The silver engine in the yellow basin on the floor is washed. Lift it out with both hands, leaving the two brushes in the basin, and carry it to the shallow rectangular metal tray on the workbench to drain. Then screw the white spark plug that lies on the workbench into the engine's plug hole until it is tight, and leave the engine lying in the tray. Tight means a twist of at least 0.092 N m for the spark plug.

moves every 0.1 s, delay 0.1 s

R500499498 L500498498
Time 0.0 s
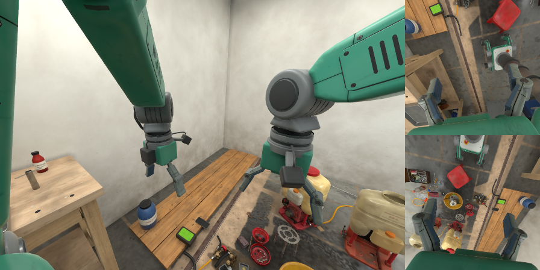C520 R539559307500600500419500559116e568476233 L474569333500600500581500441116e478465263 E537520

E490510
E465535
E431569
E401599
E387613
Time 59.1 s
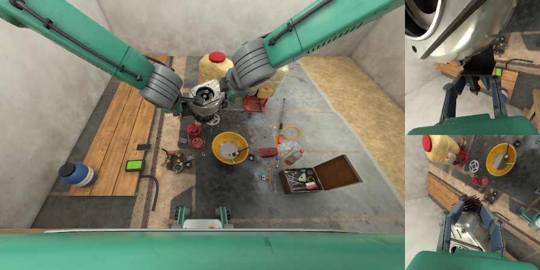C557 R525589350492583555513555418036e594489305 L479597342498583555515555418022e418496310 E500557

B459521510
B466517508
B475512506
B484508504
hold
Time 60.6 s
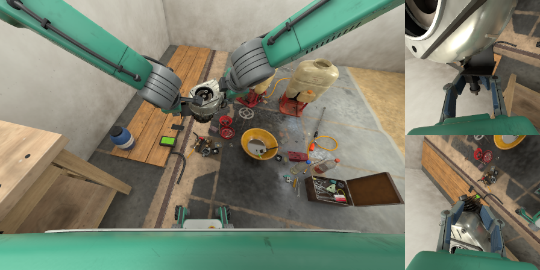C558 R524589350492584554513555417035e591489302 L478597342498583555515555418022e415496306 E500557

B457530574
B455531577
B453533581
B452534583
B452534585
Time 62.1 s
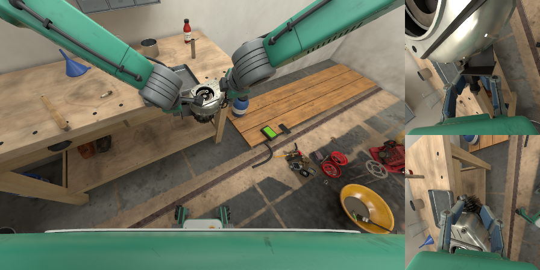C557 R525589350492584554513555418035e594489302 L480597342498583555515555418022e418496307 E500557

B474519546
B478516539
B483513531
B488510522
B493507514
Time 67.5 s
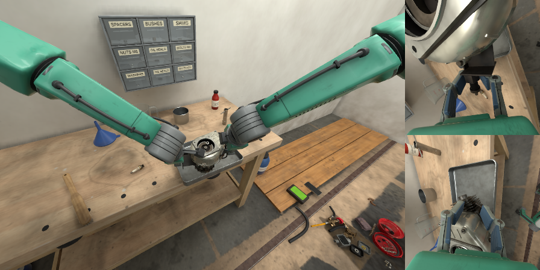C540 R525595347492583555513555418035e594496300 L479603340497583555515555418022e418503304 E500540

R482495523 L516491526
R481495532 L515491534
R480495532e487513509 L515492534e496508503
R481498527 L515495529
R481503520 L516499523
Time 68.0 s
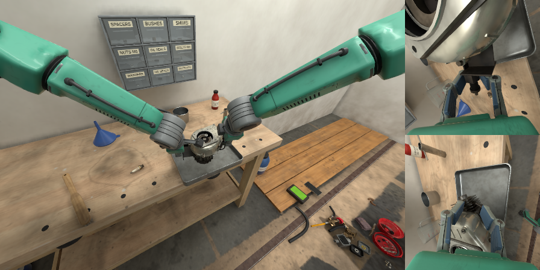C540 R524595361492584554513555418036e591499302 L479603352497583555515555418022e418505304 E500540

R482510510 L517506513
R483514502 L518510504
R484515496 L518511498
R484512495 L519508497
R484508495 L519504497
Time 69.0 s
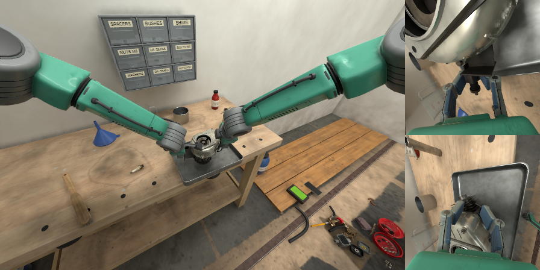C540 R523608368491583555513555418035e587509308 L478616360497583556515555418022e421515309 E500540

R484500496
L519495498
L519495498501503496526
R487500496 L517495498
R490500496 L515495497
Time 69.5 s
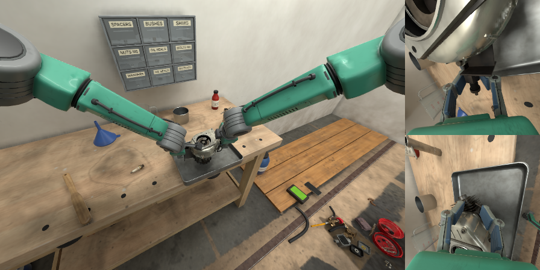C540 R524608368491583555513555418035e588510308 L478616360497583556516556418022e421515309 E500540

R493500497 L512495496
R495499497 L510496496e490504500
R498498497 L507496497501501496500
R500498497 L504497497
hold
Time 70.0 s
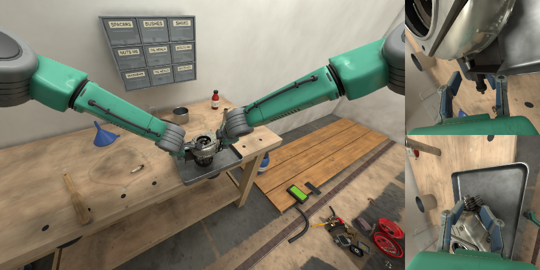C540 R524609368489583555511556418035e590510308 L478616360500582557515556419048e419516308 E500540

hold
hold
R502487491500500501540 L502487491500500499493
R505475484500500501540 L500476483
R506468480500500501540e511478489 L496469479
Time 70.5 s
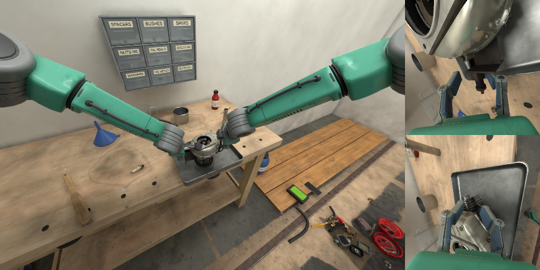C540 R525607367488583554510556418035e591509307 L479614358501582557515556418049e418514308 E500540

R505470481499500500540e509480489 L493472479
R501479489497497498540 L487481485496498499500
R496488497494493496540 L482491491493496499500
R492494501492489495540 L476500497490494499500
R491495502491488494540 L473506499489493498500e476503494
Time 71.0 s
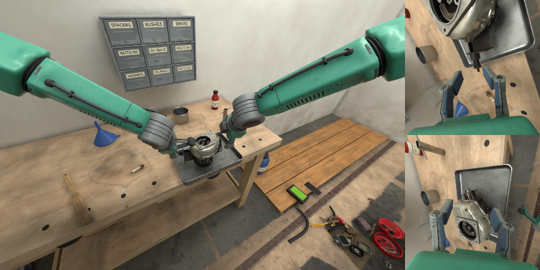C540 R525595361487585551516552416075e594499303 L473603350501585553519552417041e409504303 E500540

R491497503490487494536 L471508500489493498500e474506494
R489498504490487494500 L471508500488493498500e475507494
R489499504490487494500 L472508500488493499500e477507494
R489499504490487494500 L472508500489493499500
R489499505490487495500 L471508500489493498500
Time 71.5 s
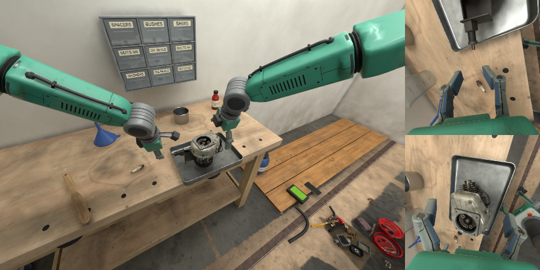C540 R519594363488594532540534415116e590503305 L458607350499594535531533411041e399507300 E500540

R488499505491487494500 L471507501489493498500
R488499505491487494500 L471508501488494498500
R488499504491487494500 L472508500488494499500e479517495
R489499505491488494500 L472508500489493499500
R490499504492489495500 L474506500490494499500
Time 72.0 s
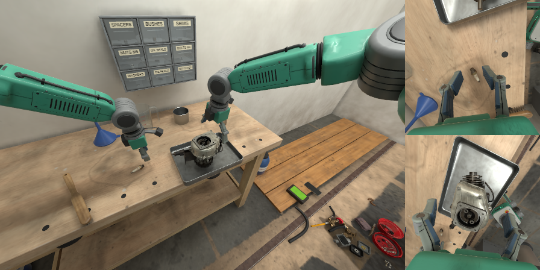C540 R513594366493599512562513423116e581513310 L442612351500599514543513410041e389512297 E500540

R492499503493490496500 L479505500492495499500
R495499502495493497500 L485503499494496499500
R498499500497496498500 L493502499
hold
hold
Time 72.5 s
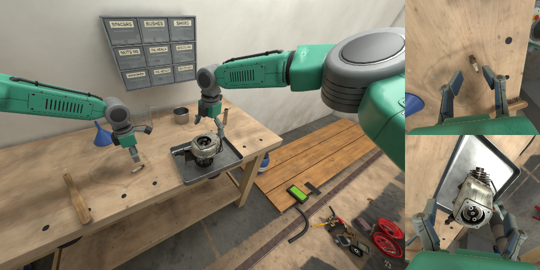C540 R509594368500600499574499433116e571519311 L432615351502600501550500413041e385517296 E500540

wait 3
L501499499
hold
R501500498
hold
hold
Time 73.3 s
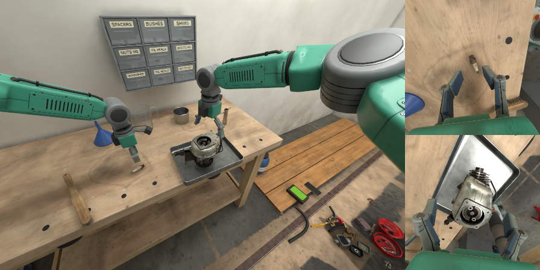C540 R509594368500600499574499433116e570519311 L432615351501600501550500413041e385517296 E500540

hold
R503504498 L502510498499496500500
R504510497501499500500 L501521498499492501500
R504513498501498500500 L501527498499490501500e502518506
R504513498 L502525498500491501500e501517505
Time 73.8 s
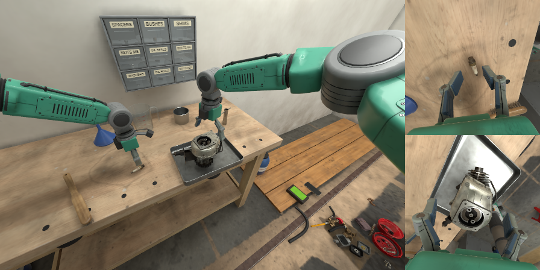C540 R509597367500600500575500434116e571520312 L432622351500600500558500418041e387521298 E500540

R503515497 L501521498500494500500e502512504
R502517497 L501515499500497500500e501508502
R502518498 L501512498e499509501
R502518499 L501511499e499509501
R501518499 L501510499e499508501
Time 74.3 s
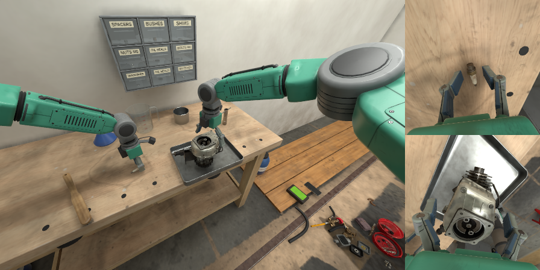C540 R510606367500600500575500434116e571524312 L432631350500600499563499422042e388525300 E500540

R501516499 L501508499e498507500
R501509499 L501504499
hold
R501498498501499501500
hold
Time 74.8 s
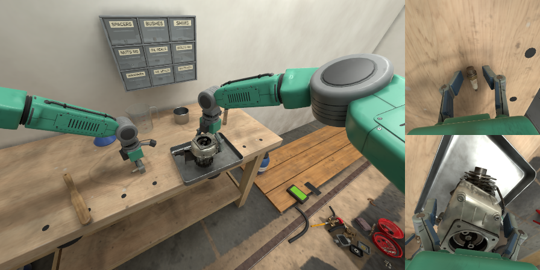C540 R510611367500600500576500435116e571528313 L432634350500600499563499422042e389527301 E500540

R502499499500500500500
hold
hold
R501499498500500500460 L501499499501500500460
R501499498500500500460 L501498499501500500460
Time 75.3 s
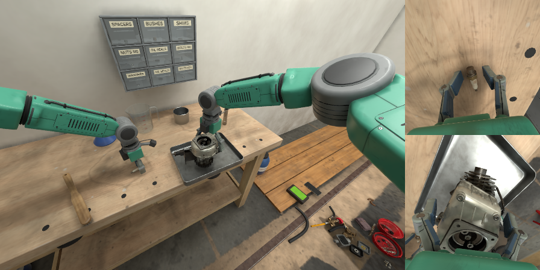C540 R510611367500600500576500435116e571528313 L432634350500600499563499422041e389527301 E500540

R501499499500500500460 L501498499500500500460
R501499499500500500460 L501499499500500500461
R501500498500500500490
R501501498500500500490
R501501498500500500490
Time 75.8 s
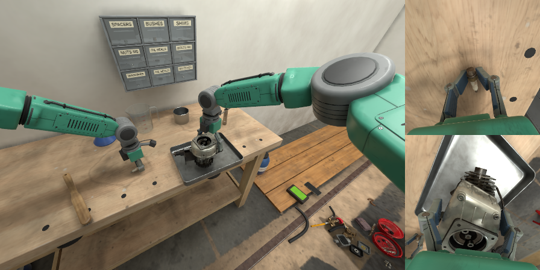C540 R510611367500600500576500435104e570528313 L432634350500600500563500422016e389527301 E500540

hold
hold
hold
hold
hold
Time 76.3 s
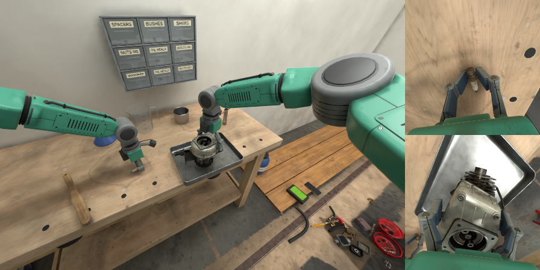C540 R510611367500600500576500435104e570528313 L432634350500600500563500422016e389527301 E500540

R501498498501506500500 L501492499500494500500
R501497497501513500500 L501486499500488500500
R501497497500516500500e497500499 L501482499500486500500
R500498498500516500460 L500483499500485500500
R500499498500516500490 L500483500500485501500
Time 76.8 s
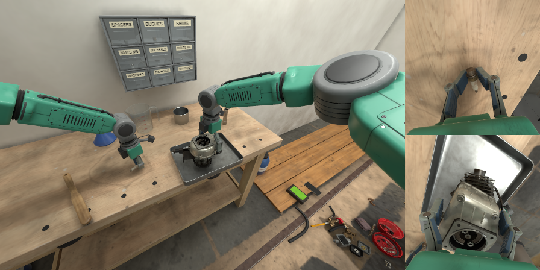C540 R510610366500600500563500423101e571527313 L432629350501600500574500433016e388524300 E500540

R500500498500516500490 L501484499499486501500e495493495
R501500499500516500490 L501483499499486500500
R501501500501516500500 L500484500500485500500
R501501500501516500500 L500484500500485500500
R501501499500516500500 L501484499500486500500
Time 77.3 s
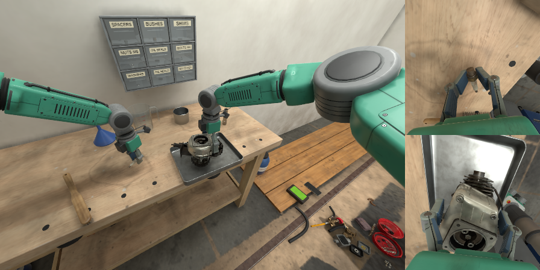C540 R510610366500600500536500407099e570525313 L432619351500600500591500459016e388517298 E500540

R501501499500516500500 L502483500500486500500
R501501499501516500500 L502483500500485500500
R501501499501516500500 L503484500500485500500e496493495
R501501500501517500500 L503485500500486500500
R501502500501517500500 L504485501499486500500
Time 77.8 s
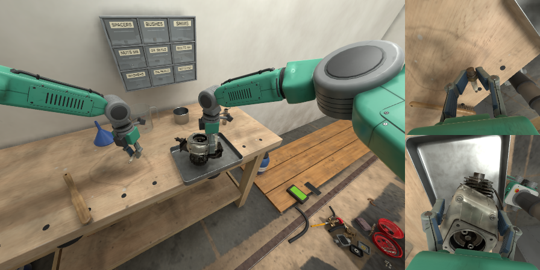C540 R510610365500600500510500401098e569523313 L432612351501600500598499482016e388512297 E500540

R501502501501516499500e495501499 L505486501499485500500
R502502500500516499500 L506486501500485500500
R502502500501516500500 L508486501500486500500
R502502500501517500490 L511485501499486500500
R503503500501517499500 L513484502497485500500e504496500
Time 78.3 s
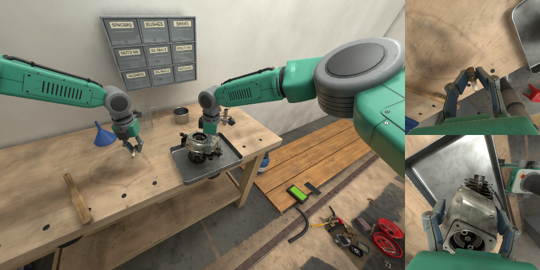C540 R510610365500600500481500402095e569522313 L435605351501600499600499508016e390507296 E500540

R503502500500516499500 L515484503497485499500
R502502500501516500490 L517486503497486499500
R503502500501516499500 L520487504497486499500
R504502500501517499500 L522487504497485499500
R503502500500516499500 L522487504498485499500
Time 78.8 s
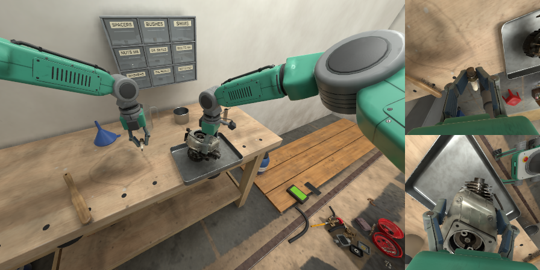C540 R511610364500600500454500411093e569520312 L444597353503600494594499535016e396504298 E500540

R504502500501516499490 L522487504498486499500
R504503500501517499500 L522488504497486499500
R503503500501517499500 L522488504497485499500e509500504
R504505500501515498500 L519489504498486499500
R504506500501513498500e493503500 L516491503498489499500
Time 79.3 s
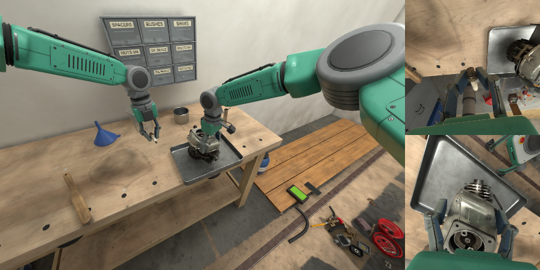C540 R511610363498600499429498430091e568518311 L456590355507599491579500561016e405502300 E500540

R504507501501508498500 L510494502499494499500
hold
R505506503501502497490
hold
hold
